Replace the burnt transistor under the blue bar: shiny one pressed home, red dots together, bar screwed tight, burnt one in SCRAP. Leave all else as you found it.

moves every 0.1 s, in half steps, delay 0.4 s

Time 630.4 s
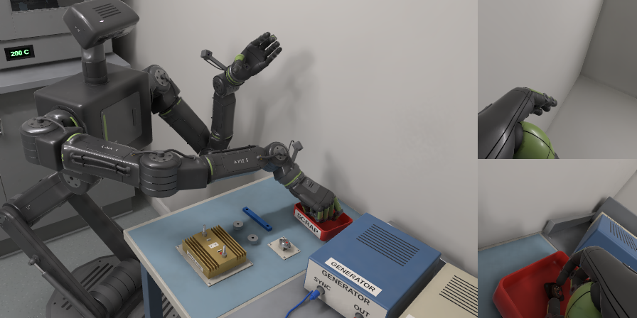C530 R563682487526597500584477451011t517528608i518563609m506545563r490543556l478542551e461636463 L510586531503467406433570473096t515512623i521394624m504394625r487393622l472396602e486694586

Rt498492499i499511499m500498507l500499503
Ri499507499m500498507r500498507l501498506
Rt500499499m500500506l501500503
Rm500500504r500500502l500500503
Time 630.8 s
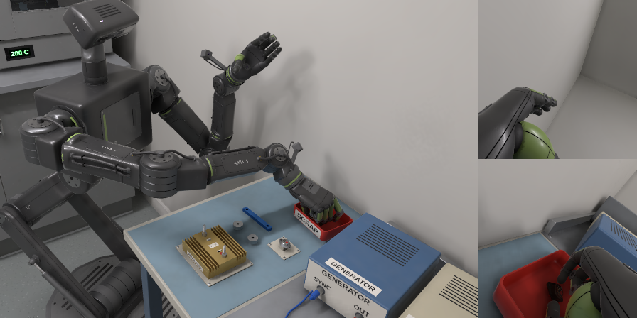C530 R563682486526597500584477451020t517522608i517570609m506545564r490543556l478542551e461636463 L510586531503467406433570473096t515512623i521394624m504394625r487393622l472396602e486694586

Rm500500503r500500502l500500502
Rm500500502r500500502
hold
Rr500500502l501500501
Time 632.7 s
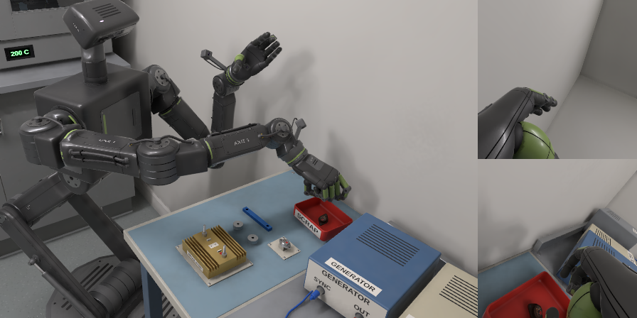C530 R564665487526597500584477451028t516517607i516577608m506544574r490540566l478539560e461627463 L510586531503467406433570473096t515512623i521394624m504394625r487393622l472396602e486694586

Rt501481516i504522516m499525542
Rt497475512i505523510m500549544
Rt499480506i505513504m501558529
Rt500488501i504504501m501538510
Rt499495500i503503500m501520501
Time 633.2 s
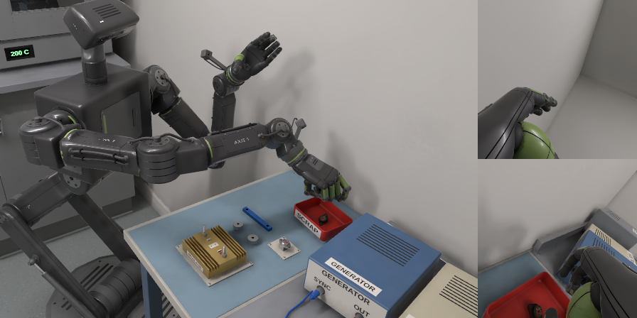C530 R564665487526597500584477451032t517515611i516581614m506543581r490540566l478539560e461627463 L510586531503467406433570473096t515512623i521394624m504394625r487393622l472396602e486694586

hold
R496496497t499505501i501495500m500494499
R493486495500496500500t500511502i500488501m500489500
R485476488497490499500t500516501m500488500
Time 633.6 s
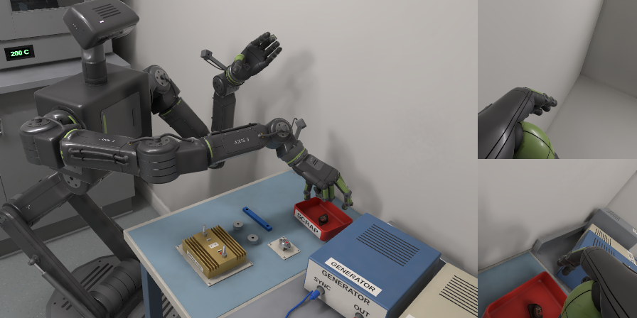C530 R564665487526597500584477451096t516489623i522604625m506600626r490540566l478539560e461627463 L510586531503467406433570473096t515512623i521394624m504394625r487393622l472396602e486694586

R467478472487470498500t500513500m500487500
R450488456478446498500t500510500i500494499m500488500
R439498444474432498500t500511500i500491499m500488500
R435506439475428499500t500513500i500490499m500488500e430504399
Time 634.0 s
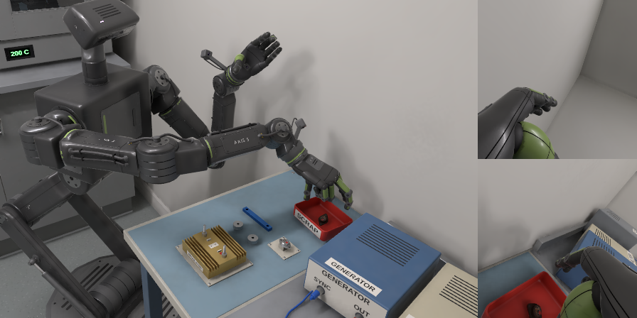C530 R563664486526597500585477452090t515493624i524598627m506598625r490540566l478539560e460626463 L511586531503467406433570473096t515512623i521394624m504394625r487393622l472396602e486694586

R440514445483434511500i500489500m500488500
R450518452492440524500t500509500i500488500m500489500
R456522455498442530500t500508500i500488500m500495500
R456526455499442532500t500500499i500499500m500499500
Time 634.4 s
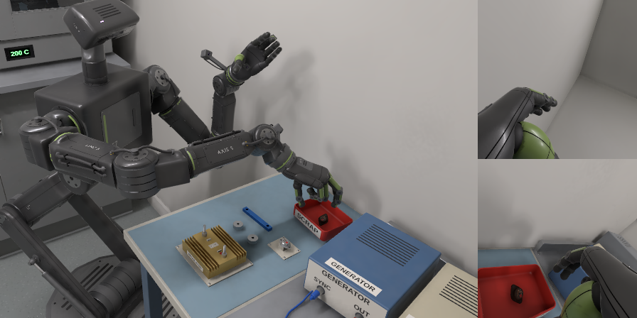C530 R554661478528596496595471487062t515508625i523587626m506584625r490540566l478539560e450626444 L510586531503467406433570474096t515512623i521394624m504394625r487393622l472396602e486694586

R459526460499446528500t500507499i500497500m500495499r500500499l501500499
R468520474499460521500t500501500i500499500m500499500r500501500l501500500
R481510485499476512500t500509499i500494499m500496499r500501499l500500499
R491502496498488505500t500501500i500498500m500501500r500500501l500500501
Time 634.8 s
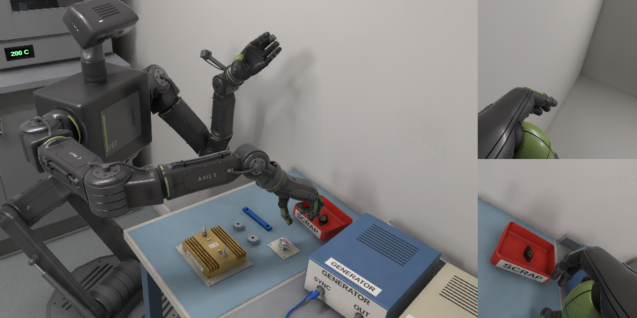C530 R542666466513599499592488537035t515521625i524572625m506571625r490540566l478539560e442629433 L510586531503467406433570473096t515512623i521394624m504394625r487393622l472396602e486694586

Rt500506499i500497499m500497499r500500499l500500499
Rt500497501i500501501m500502501r500500501l500500501
hold
R497506499m500502501r500500501
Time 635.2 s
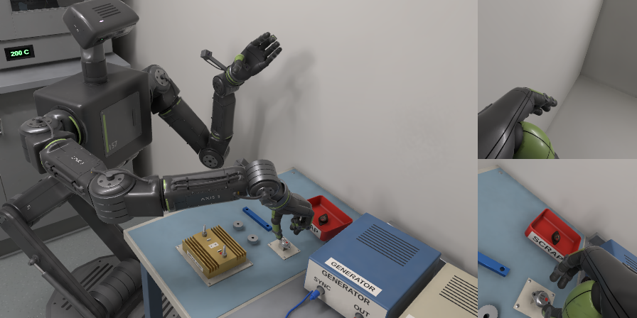C530 R536670460500600501580499560027t515526624i524569625m506568625r490541565l479539559e444631435 L510586531503467406433570474096t515512623i521394624m504394625r487393622l472396602e486694586

R497520499
R497530499
R498530501
R498520501
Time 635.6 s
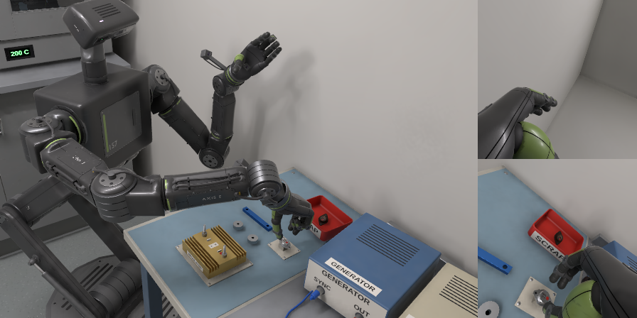C530 R536670460500600500580500560029t515525624i524570626m506569625r490540566l478539560e444632436 L510586531503467406433570473096t515512623i521394624m504394625r487393622l472396602e486694586

R498508501
hold
hold
Rt500512500i500488500m500488500
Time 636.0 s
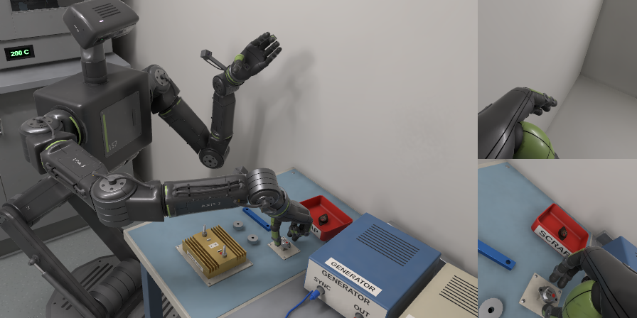C530 R536677460500600500580500560030t515524625i524570626m506569625r490540566l478539560e444635435 L510586531503467406433570474096t515512623i521394624m504394625r487393622l472396602e486694586

Rt500505499i500496499m500498499l501500499
Rt500505499i500494499m500496499
Rt500502499i500497499m500498499
Rt500507498i499493499m500494499r500500499
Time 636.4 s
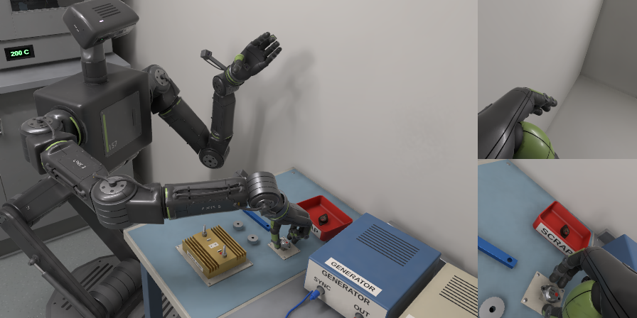C530 R536677460500600500580500560030t515524625i524570626m506569625r490540566l478539560e444635435 L510586531503467406433570473096t515512623i521394624m504394625r487393622l472396602e486694586

Rt500508498r500500497l500500498
Rl500500497
Rt501508498m500495498r500500497
Rt502510498i500495499r500500497l500500497
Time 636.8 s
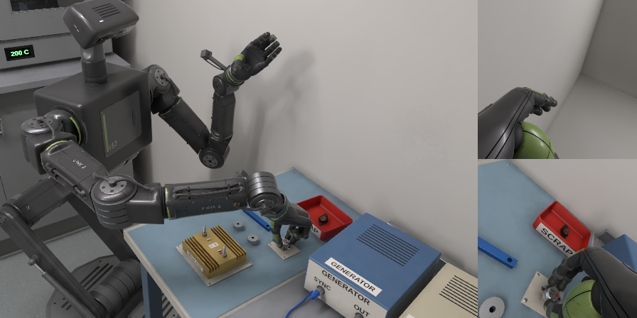C530 R536677460500600500580500560016t515531624i524562625m506563625r490540566l479539559e444635435 L510586531503467406433570474096t515512623i521394624m504394625r487393622l472396602e486694586

Rm500494498r500500497
Rt502511497i499494498r500500497l501501498
R498490501t501513496i499494498m499492497r500500497l501501498
R498474501
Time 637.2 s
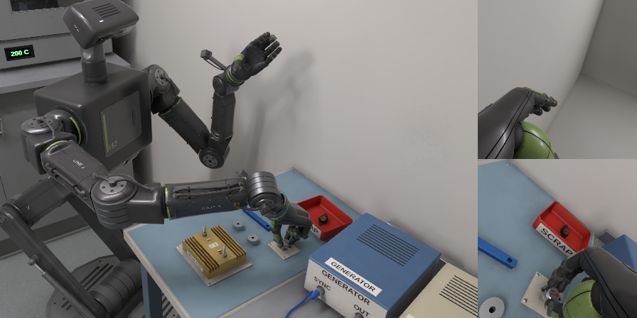C530 R536677460500600500580500560014t515532624i523560625m506562625r490540563l479539556e444635435 L510586531503467406433570473096t515512623i521394624m504394625r487393622l472396602e486694586

R491460500
R478456498500500496500t502513496i498493498r500501498l500501498
R457454491497502490500e452476455
R431450484496502484500
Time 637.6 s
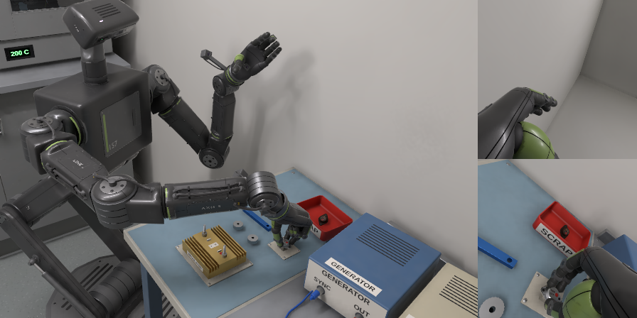C530 R536676460500600500580500560013t515533624i524560625m506562625r490540559l479540554e444634435 L510586531503467406433570474096t515512623i521394624m504394625r487393622l472396602e486694586

R408448480495500482500m500492496r499501499l500501499
R397456479496498484500
R394470478500498496500
R393492477504500512500r500501499
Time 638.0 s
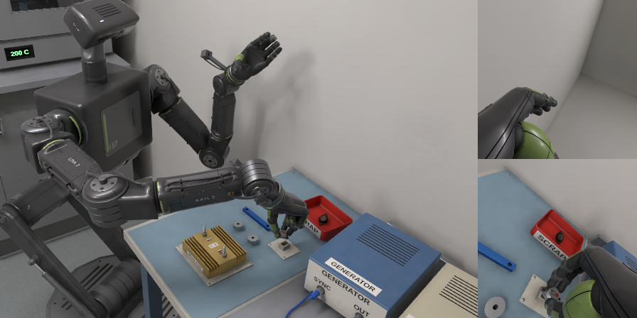C530 R532668460503600499580498560013t515533624i523560625m506562625r491541558l479541552e439631431 L511586531503467406433570473096t515512623i521394624m504394625r487393622l472396602e486694586

R403510478506500520500
R421520482507500521500e451502485
R444528488504500516500e463506490
R473534496502500508500e479508495
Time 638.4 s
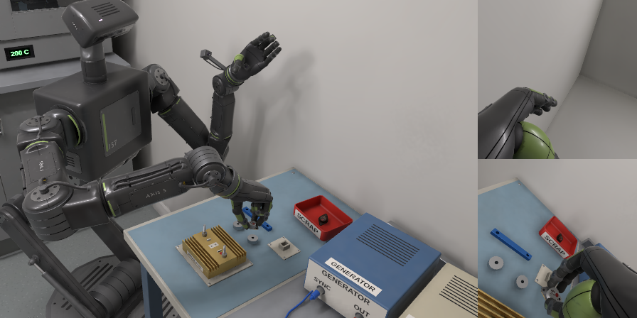C530 R509659454513599497580492560013t515533624i523560626m506562625r490542557l478542551e413629415 L510586530503467406433570474096t515512623i521394624m504394625r487393622l472396602e486694586

R491530500
hold
hold
R499498503
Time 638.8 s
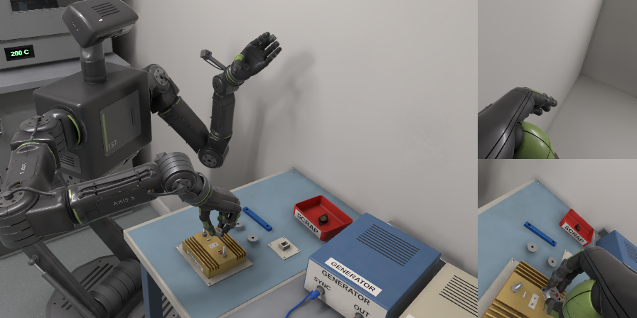C530 R493665450501600500580499560013t515533624i523560626m506562625r490542556l478542551e404631413 L510586530503467406433570474096t515512623i521394624m504394625r487393622l472396602e486694586

hold
hold
hold
R499498503
hold
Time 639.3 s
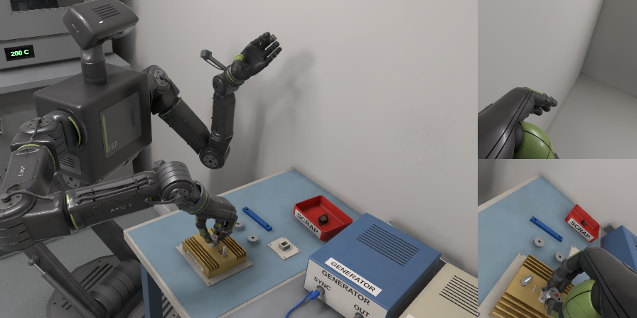C530 R493668450500600500580500560013t515533624i523560626m506562625r490542556l478542551e404631413 L510586530503467406433570474096t515512623i521394624m504394625r487393622l472396602e487694586

hold
R500500504
R500504504502504499500
R500508504501506497500
R499508503501506497500
R499508503
R499508503500502500500
R499508503
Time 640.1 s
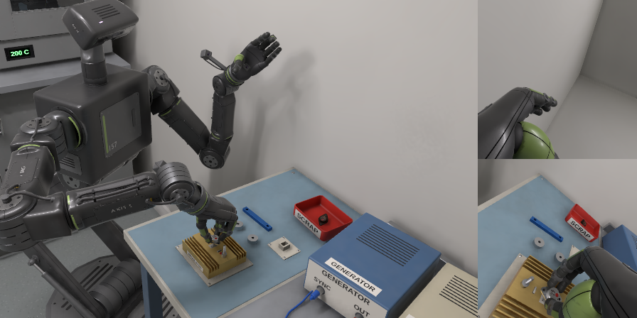C530 R493669451500600501581499558013t515533624i523560626m506562625r490542556l478542551e404631413 L510586530503467406433570474096t515512623i521394624m504394625r487393622l472396602e487694585

R498508501
R498512501
R498514501
R498516501
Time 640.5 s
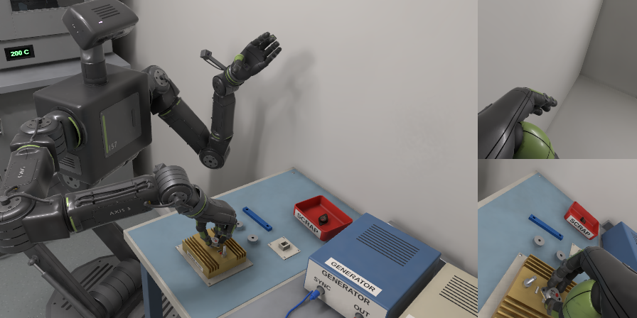C530 R493671451501600501583498556013t515533624i523559625m506562625r490542556l478542551e403632412 L510586530503467406433570474096t515512623i521394624m504394625r487393622l472396602e487694586

hold
hold
R499504503t502518494i499492497m500489495
R499498503500500500500t502519494r500500501l500500501
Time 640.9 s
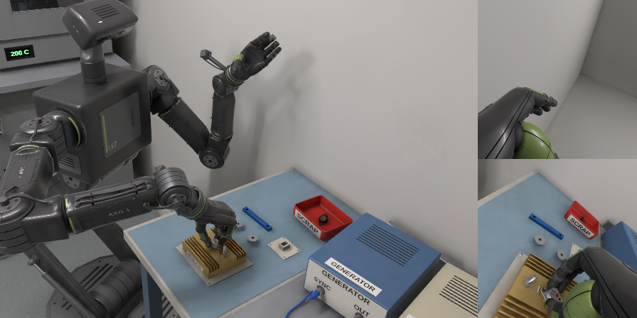C530 R493672451502600502583498556013t515532624i523559625m506561625r490542556l478542551e402633412 L510586530503467406433570474096t515512623i521394624m504394625r487393622l472396602e487694586

Rt501506498i500497499m500496498r500500501
R499498503t500499500i500501500m500501500r500500499l500500499
Rt500496500i499504500m500503500r500500499l500500499
Rt500496500i499504500m500505500
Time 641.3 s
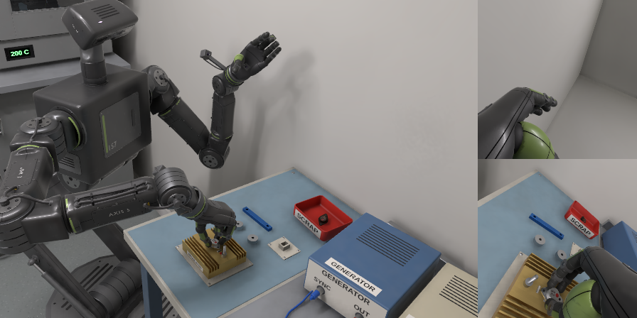C530 R493672451502600501583498556013t515532624i524559625m506561625r490542556l478542551e402633412 L510586530503467406433570474096t515512623i521394624m504394625r487393622l472396602e487694586

Rm500503500
hold
R498496501t500499500
hold
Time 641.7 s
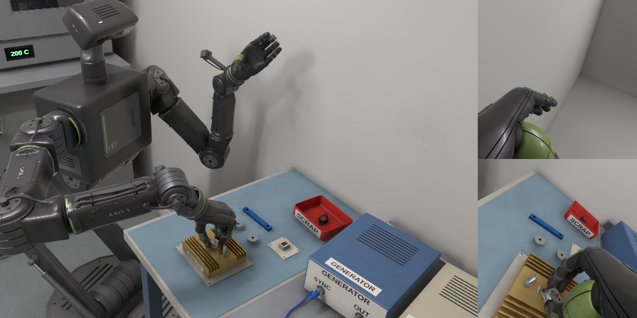C530 R493671451502600502583498556019t514529624i523562625m506564625r490542556l478542550e402633412 L510586530503467406433570474096t515512623i521394624m504394625r487393622l472396602e487694586

Rt500501500i500503500r500500501l501500501
R498496501t500500501m500501500r500498503l500499501
R498486501499500503500i501502500r500498506l500499504
R497476499497500504500t500504500i501496500m500495500r500499509l501498508
R498480501t501506500m500495500
R496492502i500495500l501499505
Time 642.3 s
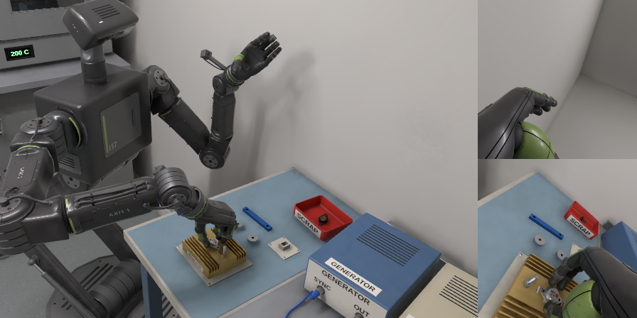C530 R493671451502600502583497556022t515528624i523565625m506565625r490542556l478542551e402633412 L510586530503467406433570474096t515512623i521394624m504394625r487393622l472396602e487694586

Rt500504500i500495500m500495500
Rt500501500i500499500m500499500
Rt501512496i499494498m500494498r500500499l500500499
Rt500502500i500498500m500499500r500499500l500500501
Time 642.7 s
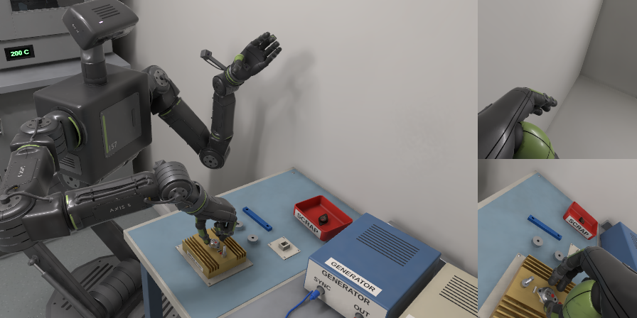C530 R493668451500600500583500556017t515531624i524563625m506562625r490540565l479540558e403632412 L510586530503467406433570474096t515512623i521394624m504394625r487393622l472396602e487694585

Rt501512496i499494498m500494498r500500499l500500499
Rt502519491i498490496m499490495r500500497l500500497
Rt500496501i500502501m500501501r500500501l500499500
Rt500494502i500502501m500503501r500500499l500500499
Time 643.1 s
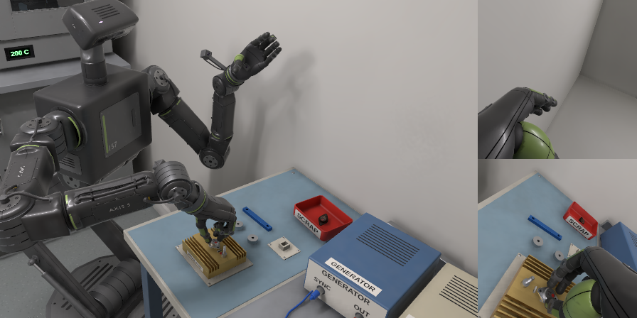C530 R493668451500600500583499556004t516539623i523557624m506557624r490541566l479539559e403632412 L510586530503467406433570474096t515512623i521394624m504394625r487393622l472396602e487694585

Rm501504502r500501499l500501499
Rt499495502i501501501m501502501r500500501l500500501
Rl500500502
Rm500501501l500500502
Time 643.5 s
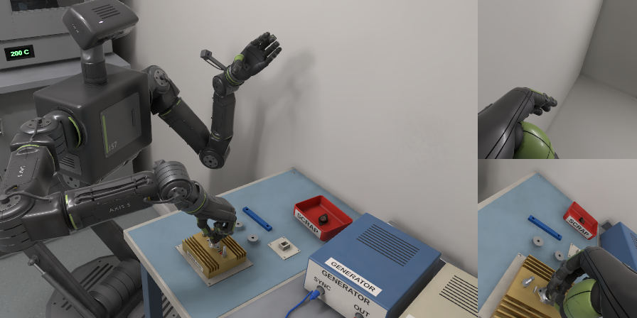C530 R493668451500600500583499556000t516543622i523555624m506554623r490540565l479539558e403632412 L510586530503467406433570474096t515512623i521394624m504394625r487393622l472396602e487694586

hold
R499502503
R499506503
R498508501
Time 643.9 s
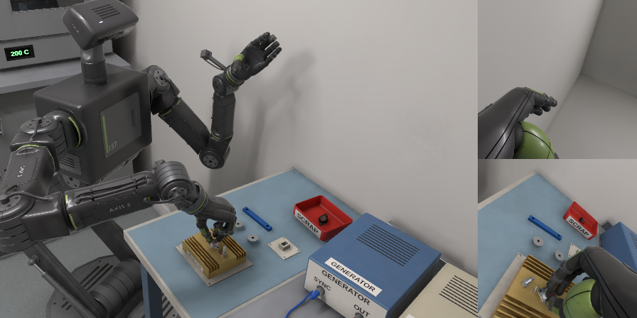C530 R493668451500600500583499556006t515536624i524557626m507557625r490540566l478539559e403632412 L510586530503467406433570474096t515512623i521394624m504394625r487393622l472396602e487694586

R498510501
R498512501
R496516502
R496518502m500502501
R494522501
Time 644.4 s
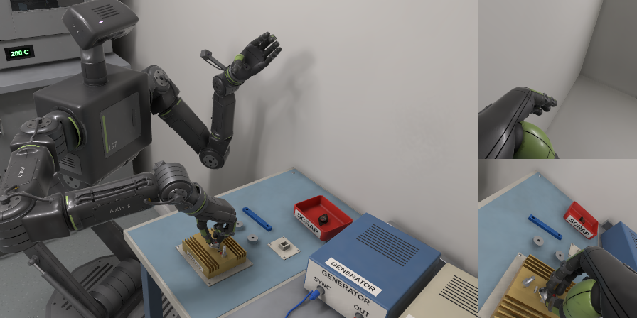C530 R493669451501600501583499556006t515536624i524557626m506557625r490540566l478539559e403632412 L510586530503467406433570474096t515512623i521394624m504394625r487393622l472396602e487694586

R494526501t501501500m500503503
R496528500t501502500
R496528500
Rm501505504
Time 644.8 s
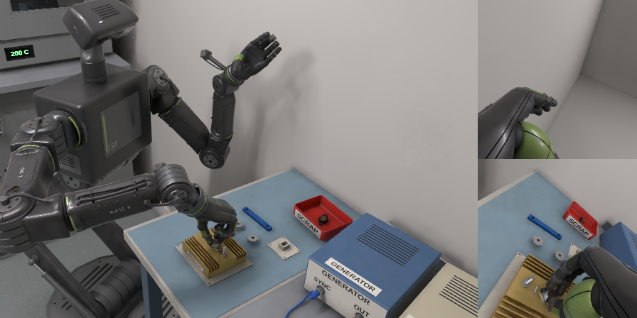C530 R494670451502600501583498556006t515535624i524557626m506556624r490540566l478539559e403633412 L510586531503467406433570473096t515512623i521394624m504394625r487393622l472396602e487694586

hold
Rm501506505
R496518497t501503499m501507505
R496500497t500504499
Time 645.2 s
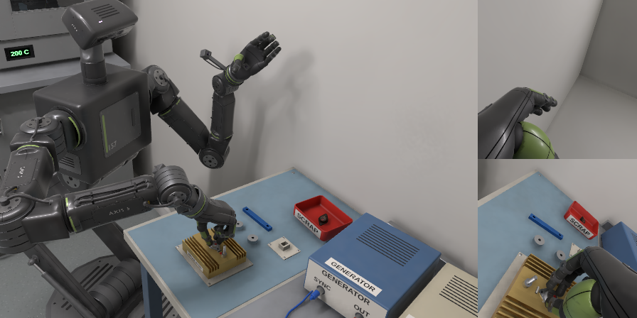C530 R493671451502600501583498556006t515535625i524557626m506555623r490540566l478539559e403633412 L510586531503467406433570473096t515512623i521394624m504394625r487393622l472396602e487694586

R498478501t500498499i500506500m501514505
R513454520501498497500t500489500i500511500m500521504
R529440543499498489500m500513499e529474508
R545458569497498481500m499502497e540476513
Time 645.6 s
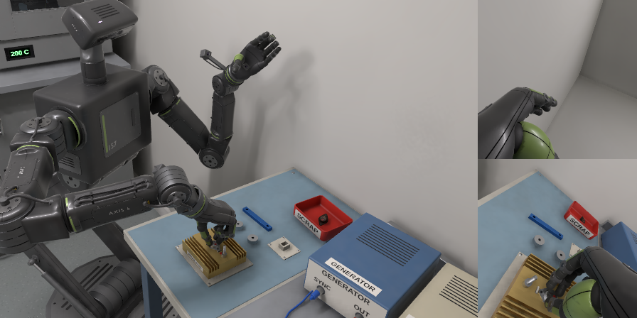C530 R493671451502600500583498556006t515535625i524557626m506555624r490540566l478539559e403633412 L510586531503467406433570473096t515512623i521394624m504394625r487393622l472396602e487694586

R556484586498498479500m499496497
R562514589499496489500m500496499
R566526588501496502500
R563540582502498512500m500499500
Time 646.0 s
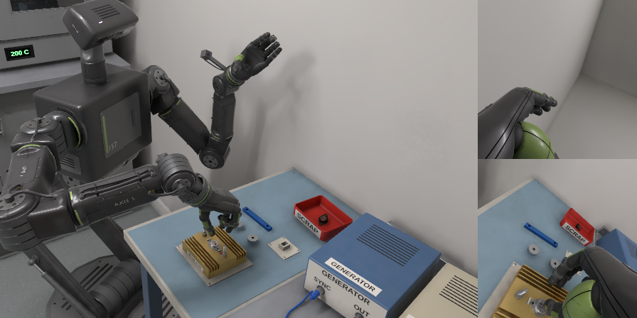C530 R498662457506600500582495557028t515527624i524567626m507573627r490540566l478539559e409628414 L510586530503467406433570474096t515512623i521394624m504394625r487393622l472396602e486694586

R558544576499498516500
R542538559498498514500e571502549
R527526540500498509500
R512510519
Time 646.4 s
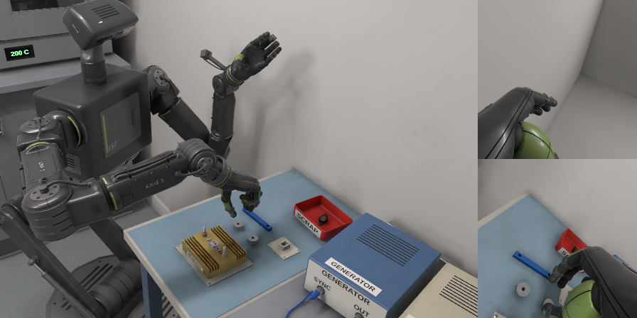C530 R512666475510600500580492559028t515526624i524568626m507569626r490540566l478539559e427630422 L510586530503467406433570474096t515512623i521394624m504394625r487393622l472396602e487694585

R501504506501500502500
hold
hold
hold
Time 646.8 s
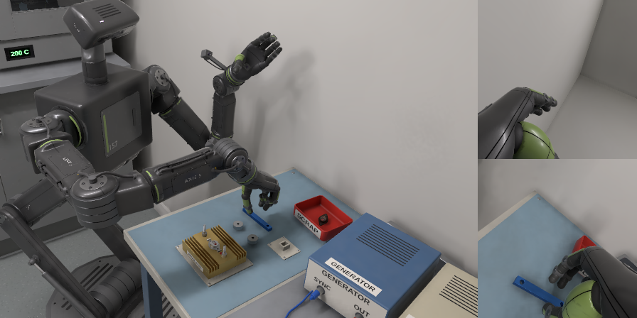C530 R520673487500600500580500560028t515526624i524568626m506569626r490540566l478539559e438631430 L510586531503467406433570473096t515512623i521394624m504394625r487393622l472396602e486694586

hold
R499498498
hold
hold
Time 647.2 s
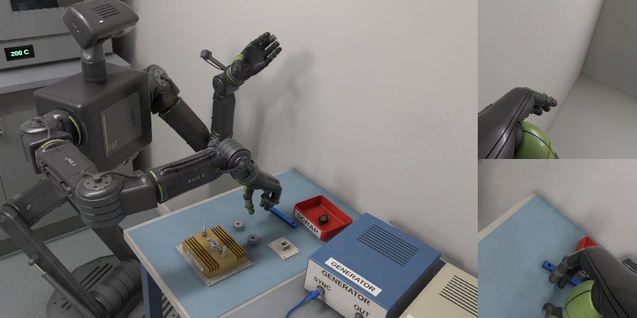C530 R520673487499600500580500560028t515526624i524568626m506569626r490540566l478539559e438631430 L510586531503467406433570473096t515512623i521394624m504394625r487393622l472396602e486694586

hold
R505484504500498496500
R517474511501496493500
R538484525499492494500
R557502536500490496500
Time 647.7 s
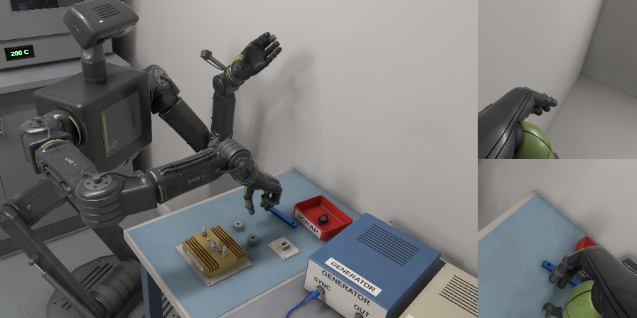C530 R520673487500600500580500560028t515526624i524568626m506569626r490540566l478539559e438631430 L510586531503467406433570473096t515512623i521394624m504394625r487393622l472396602e486694586

R553512533499492503500
R539514523499494507500
R517508511
hold
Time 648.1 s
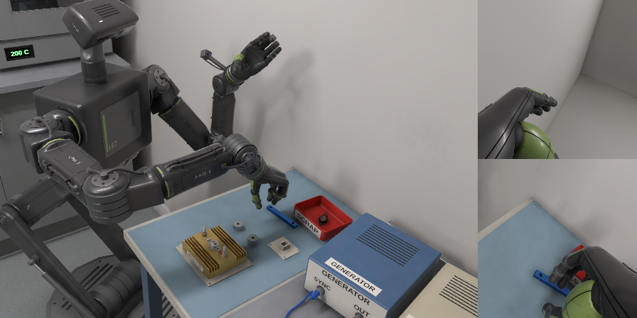C530 R528671491504600501577497564028t515526624i524568626m506569626r490540566l478539559e444631436 L510586531503467406433570473096t515512623i521394624m504394625r487393622l472396602e486694586

hold
R497498499500500500500
hold
hold
